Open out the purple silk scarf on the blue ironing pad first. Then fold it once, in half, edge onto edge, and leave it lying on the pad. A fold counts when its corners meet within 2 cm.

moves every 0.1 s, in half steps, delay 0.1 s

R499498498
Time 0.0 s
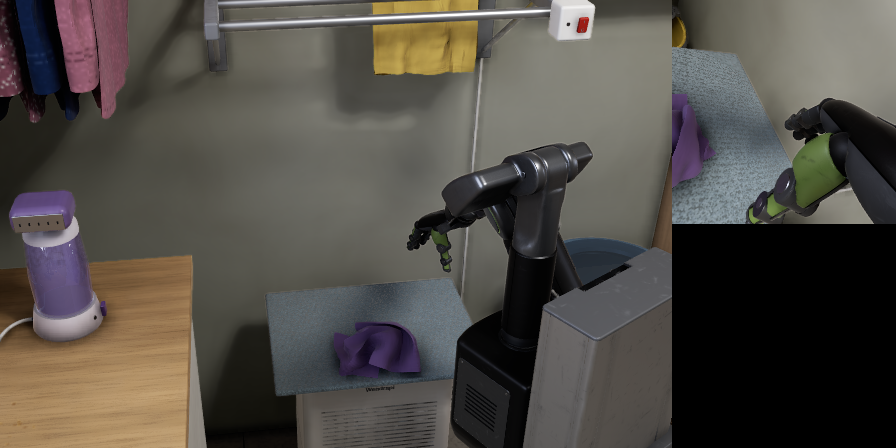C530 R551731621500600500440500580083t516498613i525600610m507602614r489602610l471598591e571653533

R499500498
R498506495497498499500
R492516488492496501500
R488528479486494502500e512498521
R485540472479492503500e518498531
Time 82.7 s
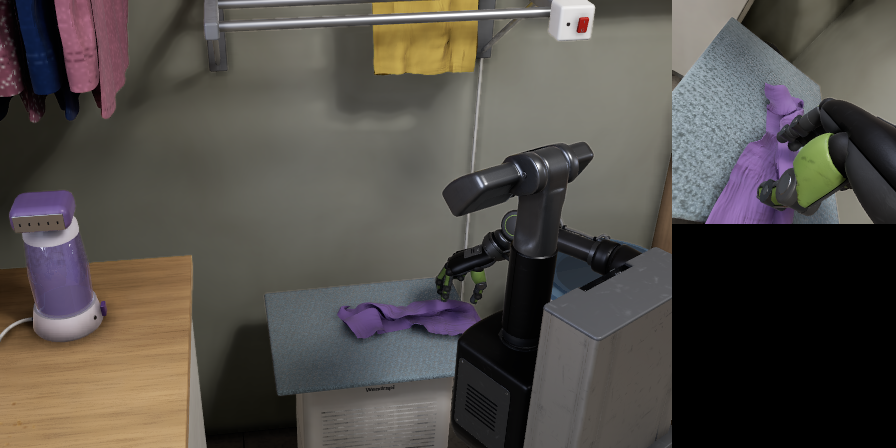C530 R568757621496600501401496516048t516517613i525580614m507583614r488546564l474544558e648713564

hold
hold
hold
R486498498502508499500t500503500i500498500m500498500
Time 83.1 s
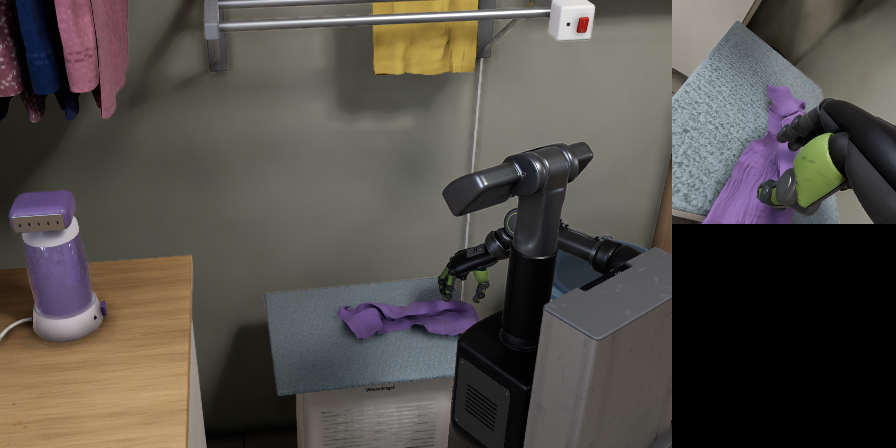C530 R569757620496600501401496514048t516517613i525580614m507583614r488546564l474544558e649713563

R472498495502520499500t500505500i500497500
R459496492501530502500t501517497i500492500m500492499r500500498l500500499
R452496491501536502500t500503500i500501500m500497500r500501500l500500501
R449494490501538502500r500500501l500500501
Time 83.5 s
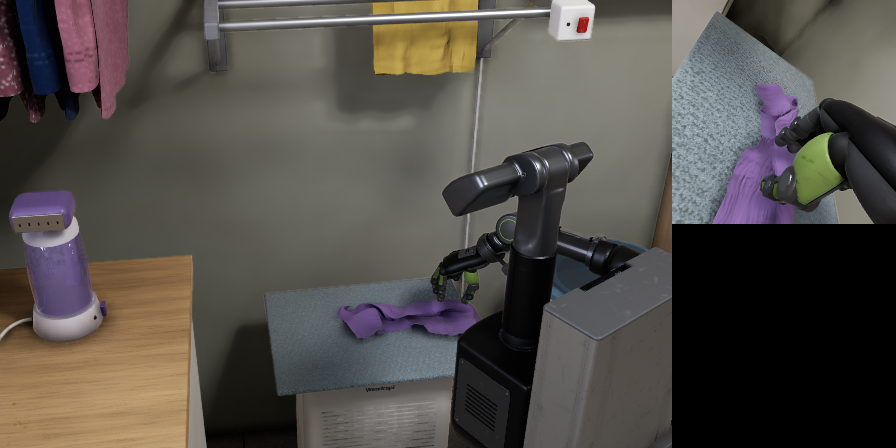C530 R563757620496600502404495529032t516527612i525573614m507578614r488546563l474544557e648713564

R447496489503538501500t500494501r500500501
R447496489503540503500
R447496489502540504500
R448494491502540504500
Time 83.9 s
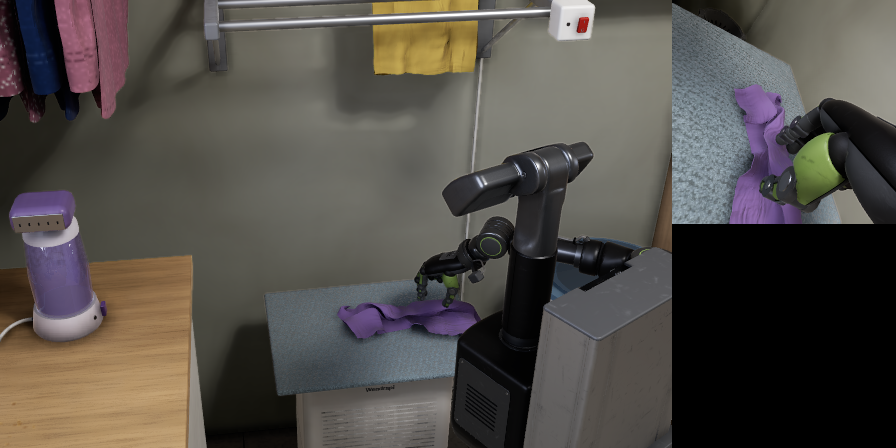C530 R553756618496600505416494554039t516522613i525577614m507578614r488546564l474544558e646710567

R448494491501540502500
R448496491501540502500
R447496489501540502500
R448496491502540504500
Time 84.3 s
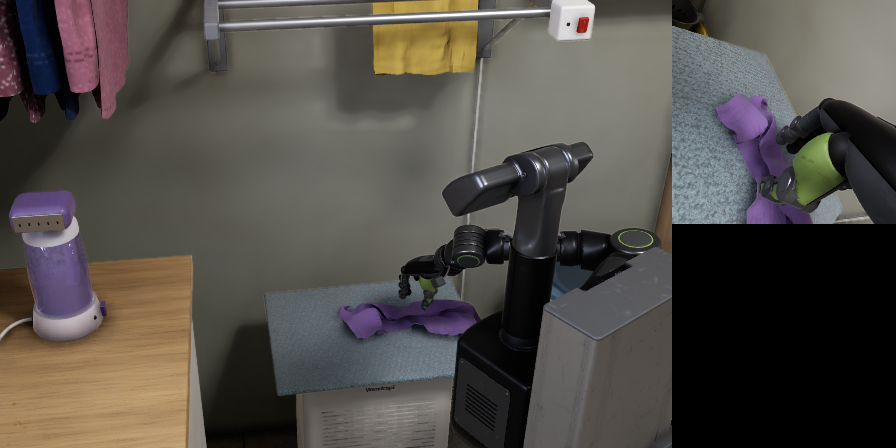C530 R542755616496600506434493574039t516522613i525577614m507578614r488546564l474544558e639704574

R447496493503540503500
R448498497503540503500e426476535
R449502499503540503500e420480532
R453506503507538501500
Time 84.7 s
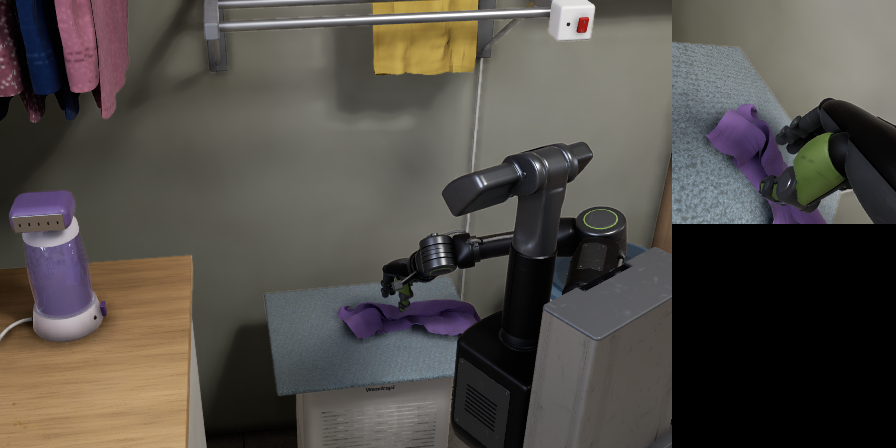C530 R533755615497600509454490588039t516522613i525577614m507578614r488546564l474544558e625697581

R455508507513538501500
R457512511515536500500
R457516513517536499500
R459516516517536499500
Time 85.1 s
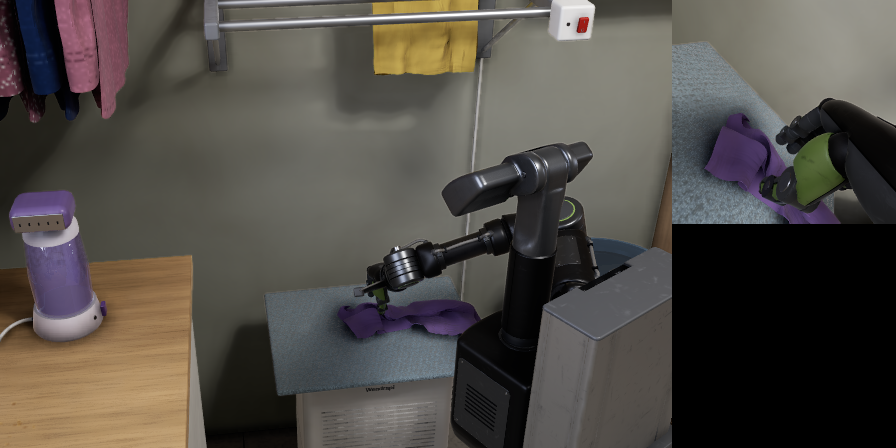C530 R523758617500598518481482597039t516522613i525577614m507578614r488546564l474544558e607694586

R459516516517536499500
R459516516515536500500
R459516516515536500500
R459516516517536499500
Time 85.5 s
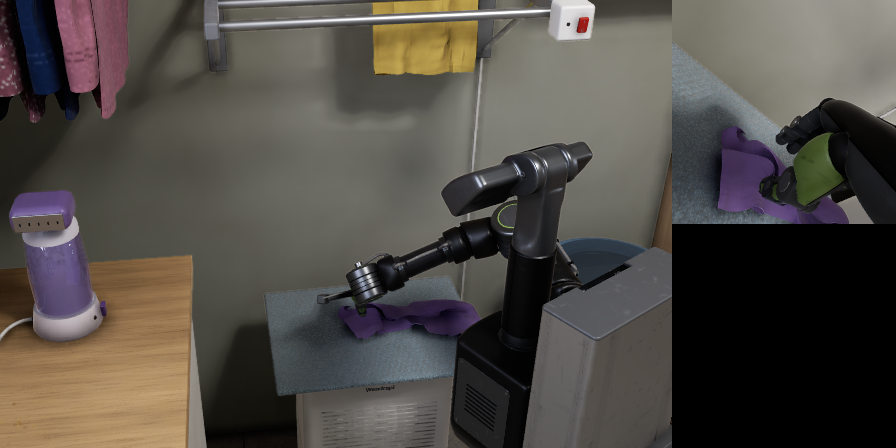C530 R515761621507596528506472596039t516522613i525577614m507578614r488546564l474544558e587696585

R457516517517536499500e407540469
R459518516517534499500e408552462
R461518515515534500500
R467516515515532500500
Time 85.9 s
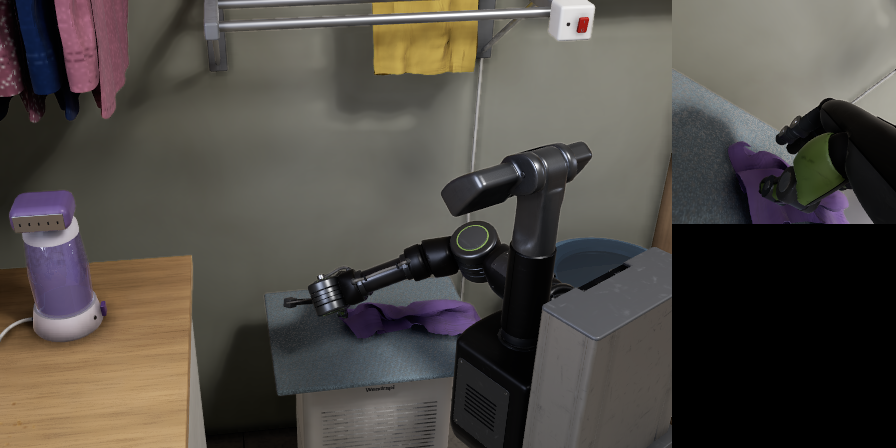C530 R508764625514593535527463589039t516522613i525577614m507578614r488546564l474544558e568704579

R475516513513526499500
R492526510508516499500
R504536509504506500500
R514536507503502501500
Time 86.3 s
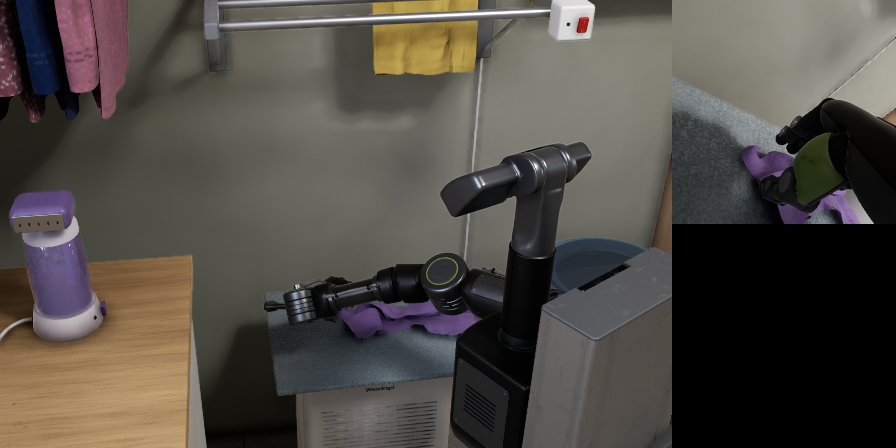C530 R503770627523590538542456579039t516522613i525577614m507578614r488546564l474544558e554714568

R519526503
R524514500
R525506497
R528502494
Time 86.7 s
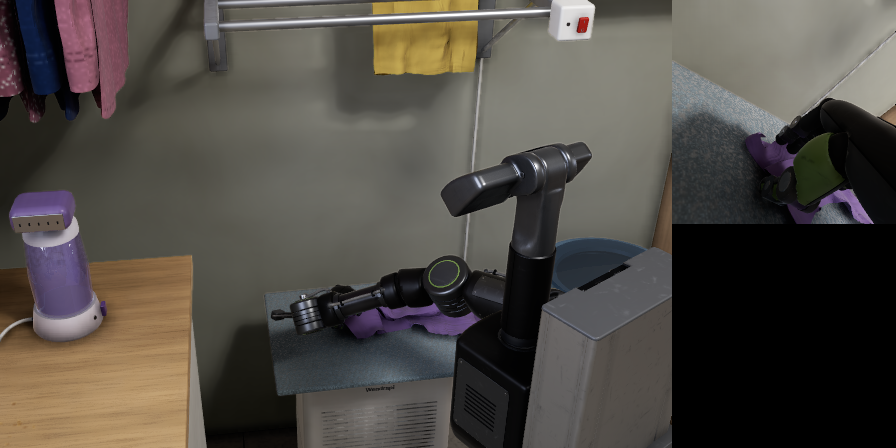C530 R507775628522589539543455578039t516522613i525577614m507578614r488546564l474544558e556717569

R527500492
R529498491
R526498490
R516498493
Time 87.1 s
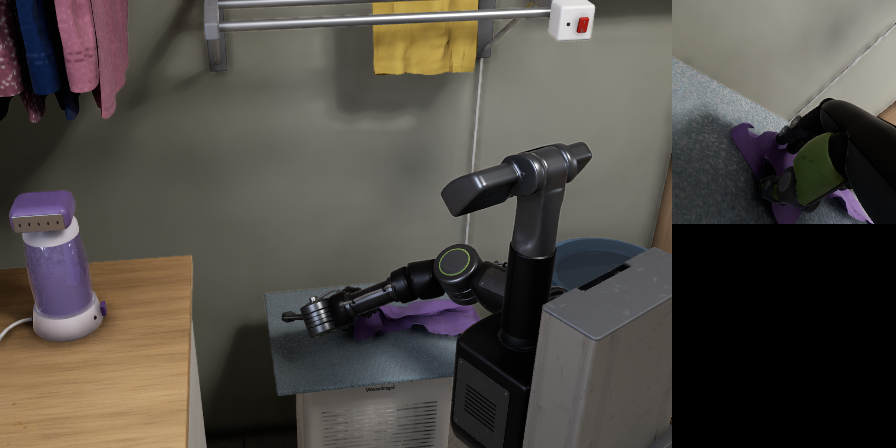C530 R512776627522589539543455579039t516522613i525577614m507578614r488546564l474544558e561713574

hold
hold
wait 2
Rt500505500i500495500m500495500
hold
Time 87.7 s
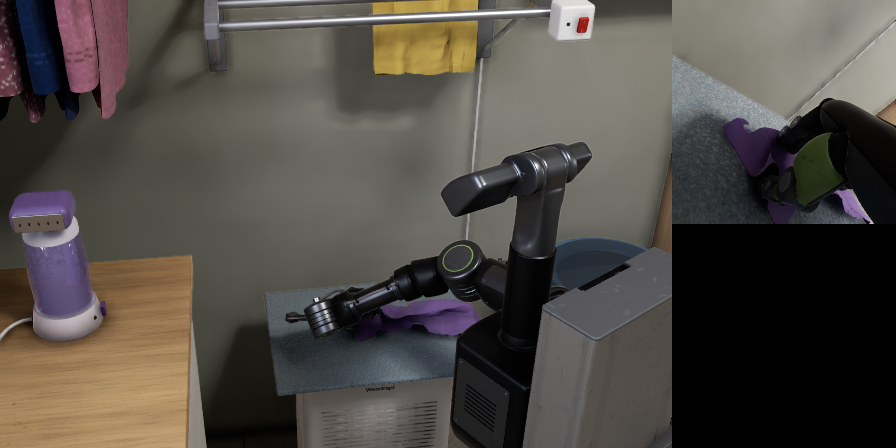C530 R514775626522589539543455579039t516522613i525577614m507578614r488546564l474544558e563712576

Rt500505500i501495500m500495500
Rt500504500i501495500m500495500
Ri500495499m500496500
Rt500503500i500495499m500495500
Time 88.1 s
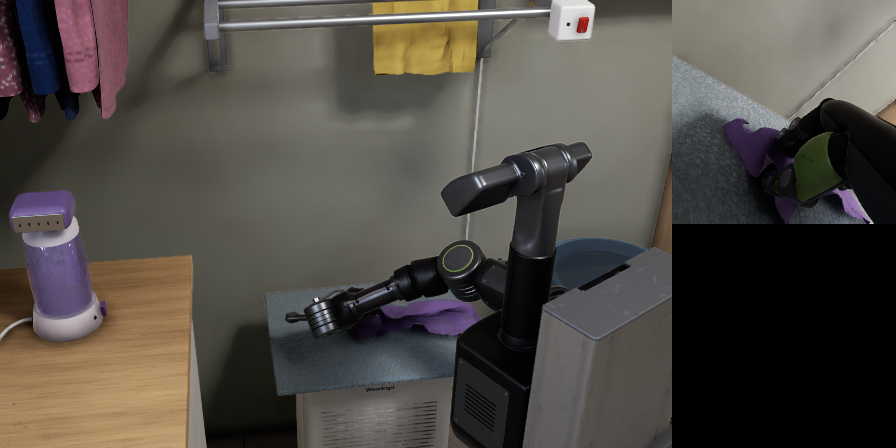C530 R514775626522589539543455579028t517528613i526571614m507572614r488546564l474544558e563712576

Rt500503500m500495500
Rt500504500i500501500m500495500
Rt500504500m500495500
Rt500504500i500502501m500495500
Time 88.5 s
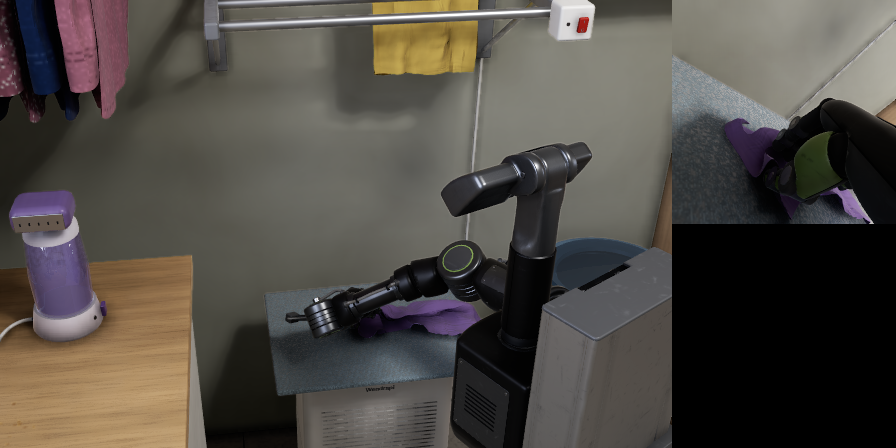C530 R514775626522589539543455579019t517531613i526566613m507566614r488546564l474544558e563712576

Rt500504500i500502501m500495500
Rt500504500i500500501m500495500
Rt500504500i500496500m500495500
Rt500504500m500495500
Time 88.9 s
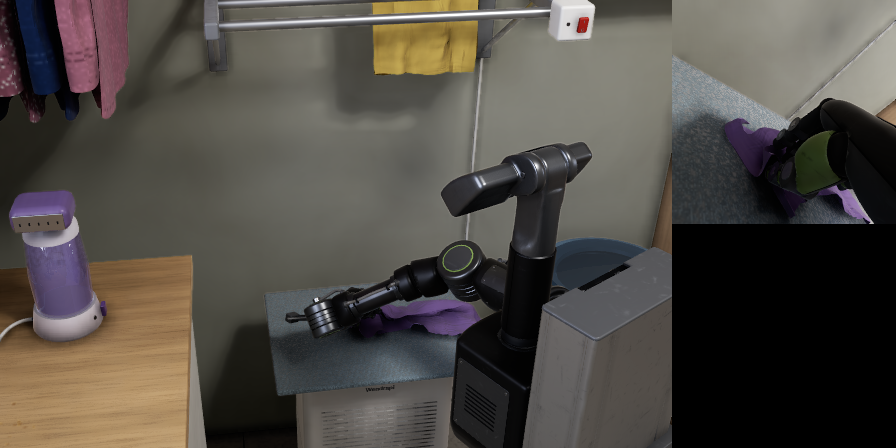C530 R514775626522589539543455579011t517536613i526568614m507559614r488546564l474544558e563712576

Rt499504500m500494500
Rt499505500i500495499m500494500
Rt500505500i500495499m500495500
Rt500505500i500495499
